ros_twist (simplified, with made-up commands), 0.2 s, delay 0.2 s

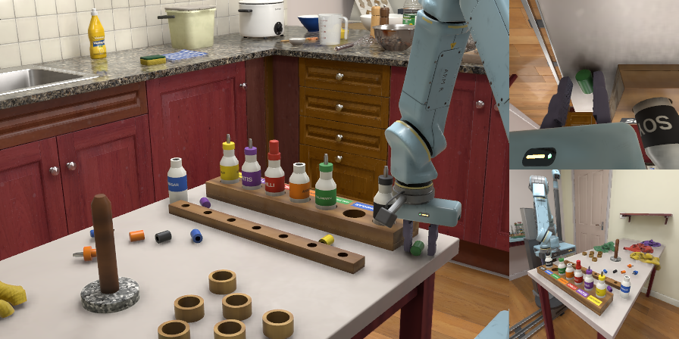R 391 -237 16, 0 -4 -100, 98 22 0, 30. Camera -103 737 506, 63 -71 -31, -76 -65 -3

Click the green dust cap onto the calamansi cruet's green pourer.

twist: {linear: {x: 0.002, y: -0.001, z: -0.001}, angular: {x: 0.00, y: 0.00, z: 0.00}}
gripper: {position: 0.000}
